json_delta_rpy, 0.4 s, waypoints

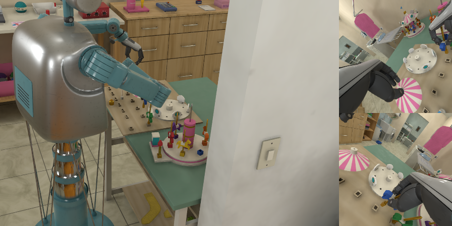R 446 46 133, 4 12 -99, 97 -24 1, 7, tips 16 35 124, 20 58 125, 4 56 126. L 527 271 219, 4 0 -100, -81 58 -3, 18, tips 15 -30 124, 21 -63 125, 4 -63 125. Base. Camera -609 -1416 1084, 56 67 -50, 79 -61 7

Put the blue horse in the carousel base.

{"right": {"position": {"x": 22.7, "y": -65.8, "z": 147.1}, "rotation": {"roll": -2.6, "pitch": 0.0, "yaw": 16.7}, "grip": 0.00, "thumb": {"thumb_x": 0.4, "thumb_y": 15.4, "thumb_z": -5.6}, "index": {"index_x": -0.3, "index_y": -9.0, "index_z": -3.1}, "middle": {"middle_x": 0.6, "middle_y": -6.4, "middle_z": -3.0}}, "left": {"position": {"x": -0.1, "y": 0.2, "z": -0.2}, "grip": 0.19, "thumb": {"thumb_x": 0.0, "thumb_y": 0.4, "thumb_z": 0.2}, "index": {"index_x": 0.0, "index_y": -0.1, "index_z": 0.0}, "middle": {"middle_x": 0.0, "middle_y": -0.1, "middle_z": 0.0}}}
